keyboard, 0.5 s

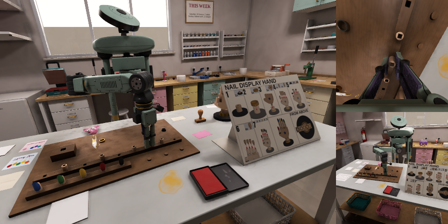R -101 327 565, -1 100 3, 63 3 -78, 15. Base. Camera 378, -2 34 94, 100 6 0

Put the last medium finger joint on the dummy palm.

> d42 r69 w19 x15
